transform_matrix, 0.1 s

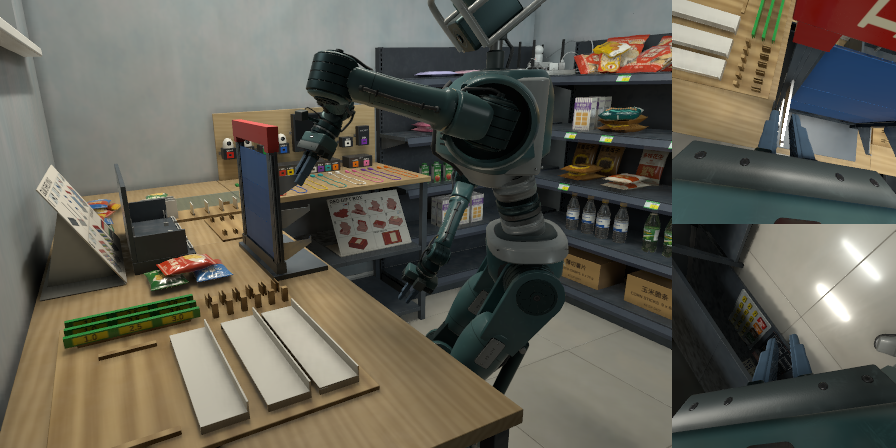R 260 -303 557, 52 -15 -84, -85 -15 -50, 17. L 484 96 1046, 44 38 -82, 65 -76 0, 15. Base. Camera 114 1208 1274, 23 -93 -28, -97 -23 -4
right matrix: 0.047 -0.851 0.523 0.260 -0.977 -0.148 -0.153 -0.303 0.208 -0.503 -0.839 0.557; gripper: 0.017
left matrix: 0.617 0.654 0.438 0.484 0.533 -0.756 0.380 0.096 0.579 -0.001 -0.815 1.046; gripper: 0.015
base: 0.000 0.000 0.000

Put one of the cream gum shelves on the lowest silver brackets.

right matrix: 0.047 -0.851 0.522 0.260 -0.977 -0.148 -0.153 -0.303 0.208 -0.503 -0.839 0.557
left matrix: 0.618 0.653 0.437 0.479 0.533 -0.757 0.379 0.092 0.578 -0.001 -0.816 1.056
